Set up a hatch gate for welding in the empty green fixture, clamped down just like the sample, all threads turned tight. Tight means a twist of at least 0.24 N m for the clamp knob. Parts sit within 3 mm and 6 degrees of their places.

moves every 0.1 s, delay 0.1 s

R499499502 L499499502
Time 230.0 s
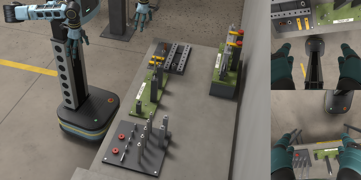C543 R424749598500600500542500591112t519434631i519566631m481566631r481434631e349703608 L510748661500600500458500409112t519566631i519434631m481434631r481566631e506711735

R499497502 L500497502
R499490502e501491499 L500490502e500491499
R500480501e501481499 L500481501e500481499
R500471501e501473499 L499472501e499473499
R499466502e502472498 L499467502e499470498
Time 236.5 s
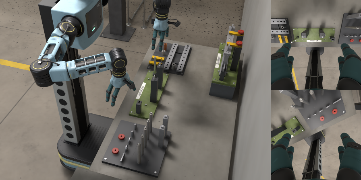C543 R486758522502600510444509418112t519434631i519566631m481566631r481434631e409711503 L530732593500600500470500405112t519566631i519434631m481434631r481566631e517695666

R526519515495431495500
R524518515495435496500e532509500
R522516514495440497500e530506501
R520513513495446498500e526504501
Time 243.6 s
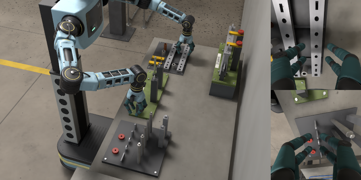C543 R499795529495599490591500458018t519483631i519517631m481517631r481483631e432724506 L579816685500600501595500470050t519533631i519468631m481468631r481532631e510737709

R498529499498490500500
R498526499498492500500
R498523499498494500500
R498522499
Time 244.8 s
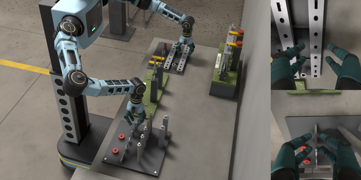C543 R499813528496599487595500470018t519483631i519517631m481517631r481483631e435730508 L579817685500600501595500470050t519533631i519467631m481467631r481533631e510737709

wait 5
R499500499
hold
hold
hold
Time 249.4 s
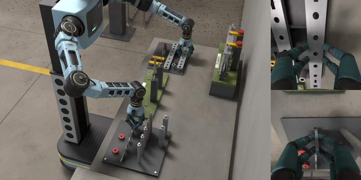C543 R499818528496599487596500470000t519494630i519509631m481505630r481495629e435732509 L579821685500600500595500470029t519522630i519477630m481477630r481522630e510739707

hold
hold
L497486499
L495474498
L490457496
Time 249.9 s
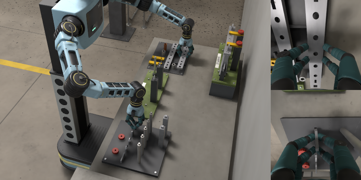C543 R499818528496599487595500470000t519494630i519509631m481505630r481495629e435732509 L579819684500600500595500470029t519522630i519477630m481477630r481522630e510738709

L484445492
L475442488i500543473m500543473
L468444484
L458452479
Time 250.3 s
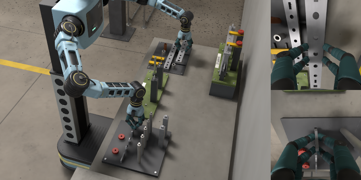C543 R499818528496599487595500470000t519494630i519509631m481505630r481495629e435732509 L574803681501600500595499470029t519522630i519477630m481477630r481522630e507732719

L451458474
L443462469
L439463464
L438464459
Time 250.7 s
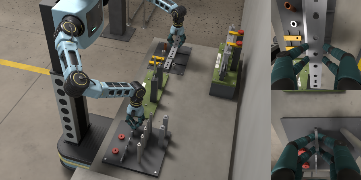C543 R499818528496599487595500470000t519494630i519509631m481505630r481495629e436732509 L558791672501600500595499470029t519522630i519477630m481477630r481522630e503728727

L440466453
L444471448
L448477442
L453483437
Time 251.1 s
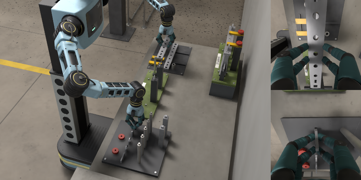C543 R499818528496599487595500470000t519494630i519509631m481505630r481495629e436732509 L541783657501600500595499470029t519522630i519477630m481477630r481522630e505728725

Rt500526483 L458486432
L462488428
L465489426
L468489427
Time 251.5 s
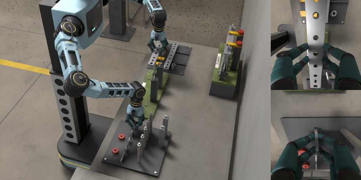C543 R499818528496599487596500470000t519494630i519508631m481505630r481495629e436732509 L529780635500600501596500470029t519522630i519477630m481477630r481522630e512733709

L471490430
L474495437
L477506444499500500500
L481527453
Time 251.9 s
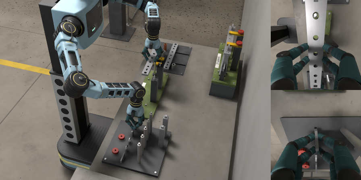C543 R499818527496599487596500470000t519494630i519508631m481505630r481495629e436732509 L521779614500600501596500470029t519522630i519477630m481477630r481522630e516736689

L484548462
Ri500458462 L489559473
L492560482
L495554490
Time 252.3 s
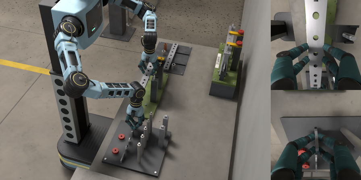C543 R499818527496599487596500470000t519493630i519508631m481505630r481495629e436732509 L517795603500600501596501470029t519522629i519477630m481477630r481522631e513742679

L497550494t500473488r500457473
L498546498
L499544501
L499537502
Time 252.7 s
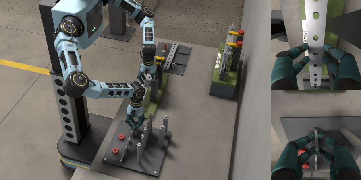C543 R499818527496599487596500470000t519493630i519508631m481505630r481495629e436732509 L517811601500600501596501470029t519522630i519477630m481477630r481522630e510747677

L499529502
L499517502
hold
hold
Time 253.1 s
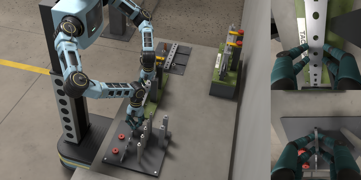C543 R499818527496599487596500470000t519493630i519508631m481505630r481495629e436732509 L517820601500600500596500470029t519522629i519477630m481477630r481522630e508750676

hold
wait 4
L500497503
hold
hold
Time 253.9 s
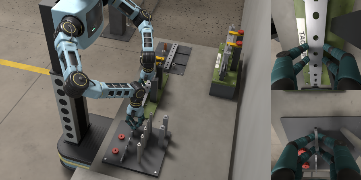C543 R499818527496599487596500470000t519493630i519508631m481505630r481495629e436732509 L517820601500600500595500470029t519522629i519477630m481477630r481522630e508750676

hold
hold
L499499501
L499502501499500500500
L499504501
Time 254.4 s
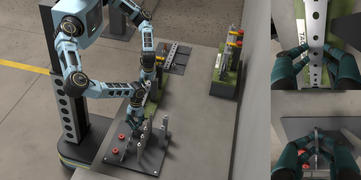C543 R499818527496599487596500470000t519493630i519508631m481505630r481495629e436732509 L517820601500600500595500470029t519522629i519477630m481477630r481522630e508750676

L499506502
L499506502
L499506503
L499505502
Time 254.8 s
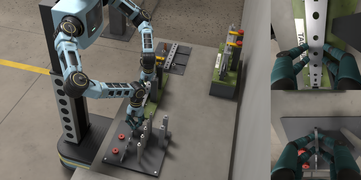C543 R499818527496599487596500470000t519493630i519508631m481505630r481495629e436732509 L517823602500600499595500470029t519522630i519477630m481477630r481522630e507751676

Rt500526484i500458461 L499505502
L500505502
L500504501
hold
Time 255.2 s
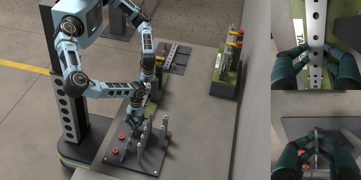C543 R499818527496599487596500470000t519493630i519508631m481505630r481495629e436732509 L517826602500600499596500470029t519522630i519477630m481477630r481522630e506752676

hold
L499498501
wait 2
L499500501t500486496i500525490m500525490r500475490
Lt500501500i500501500m500499500r500499500
Lt500502500i500498500m500498500r500502500
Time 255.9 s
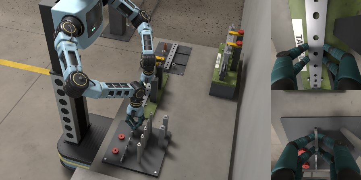C543 R499818527496599487596500470000t519493630i519508631m481505630r481495629e436732509 L517826602500600499595500470030t519523630i519477630m481477630r481523631e506752676

Lt500504500i500496500m500496500r500504500
L499500501t500505500i500494500m500494500r500506500
R500498501 Lt500506500i500493500m500494500r500506500
R499493502 Lt500504500i500493500
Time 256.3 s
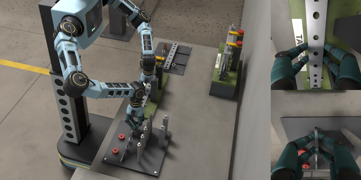C543 R499818527496599487596500470000t519493630i519508631m481505630r481495629e436732509 L517826602500600499595500470039t519528630i519473630m481472630r481528631e506752676

R498487505500501500500 L499499502t500502501i500494501m500498501r500502500
R495479510500502500500 L497494503
R493473516500506500500 L495487505500501500500
R489471525500514500500e499490496 L489477510501504500500i500501500
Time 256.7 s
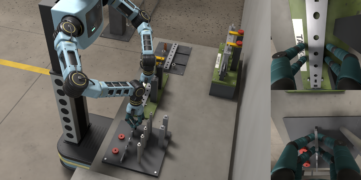C543 R498814529496599487595500469000t519493630i519508631m481505630r481495629e434730508 L516825602500600499595500470049t519531631i519467631m481469631r481531631e506751677

R486472533500525500500 L484471516502509499500i500502500
R483476544500537500500 L480472523504519498500
R482479552499548500500 L479477530507529497500i500502500
R483482561499555500500 L481483540509538495500
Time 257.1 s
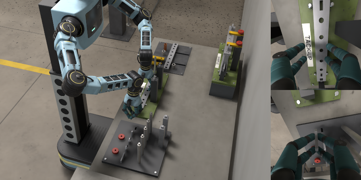C543 R494806539493599489583499444000t519493630i519508631m481505630r481495629e435729508 L512817607502600501591499459047t519531631i519468631m481469631r481531631e509749682

R486484568499558500500 L484488548510542494500
R491489572499560500500 L489491557509541493500
R497494575499561500500 L495493564508538494500
R504499577499561500500 L505494570506533494500
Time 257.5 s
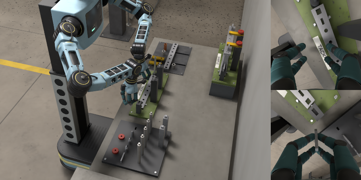C543 R490802560488599494535498406000t519493630i519508631m481505630r481495629e443735513 L508813621511599508566499425046t519531631i519469631m481469631r481531631e512744694

R510501578499561500500 L514495574505530494500t500495500i500505500m500505500r500495500e496469565
R516503579499561500500 L522495576504528494500
R520503579499562500500 L526495577504527494500i500505500
R523503577499562500500 L529495576503527494500t500494498i500511497m500511497r500490498
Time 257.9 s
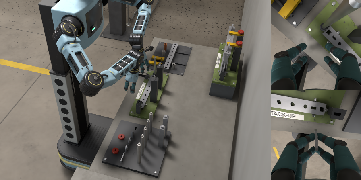C543 R493802584485599501470497405000t519493630i519508631m481505630r481495629e455744526 L512812644521598507537499407039t519527631i519472631m481473631r481527631e509734715

R526503575500562500500 L531495576502527494500t500499500i500502500m500502500r500499500
R531504572500561500500 L532495575502526494500
R535504568500561500500 L534495573501524494500m500496501
R538505561500560500500 L535496569501520494500
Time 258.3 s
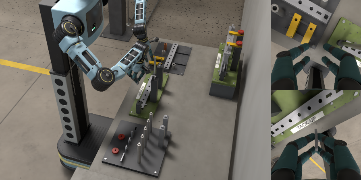C543 R502803608487599509418495443000t519493630i519508631m481505630r481495629e464751544 L523811668528596502509499400033t519525631i519476631m481476631r481524631e495722736

R539506553500559500500 L535498564501516495500
R539508543501554500500 L532500556500512496500
R537512535501547499500 L529503548500509497500
R533519525501536499500 L525508539
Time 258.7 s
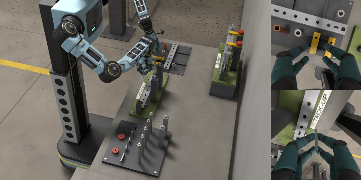C543 R514806625493599514400493501000t519493630i519508631m481505630r481495629e469753560 L534810687532595497491499400035t519526631i519475631m481474631r481525631e483716745

R528526518500525499500 L521513530500503498500
R521527511 L515514521
R515523506500507498500 L509512513
R508515501500503498500 L504507507
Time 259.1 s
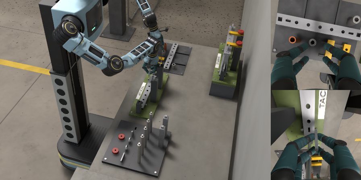C543 R523813632497599516404492528000t519493630i519508631m481505630r481495629e470753569 L540814697533594495488499401035t519526631i519475631m481474631r481525631e482716746

R504508499t500526484i500458460 L501503503
hold
hold
R499500499
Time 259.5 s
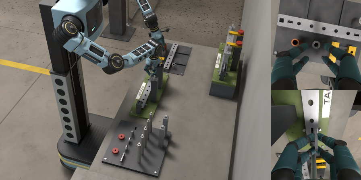C543 R524816632498599516405493530000t519493630i519508630m481505630r481495629e470753570 L541816698534594495488499401035t519526631i519475631m481474631r481525631e483716745

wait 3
L498499498
hold
hold
L499499498
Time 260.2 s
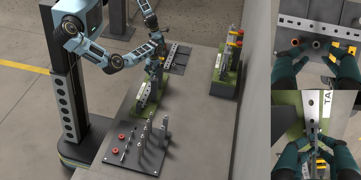C543 R524816632498599516405494530000t519493630i519508630m481505630r481495629e470753570 L541816698534594495488500401035t519526631i519475631m481474631r481525631e483716745

hold
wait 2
R502499499499500498500 L499505500501501500500
R504499498499500497500 L500512500
R505501498499500497500 L500518500
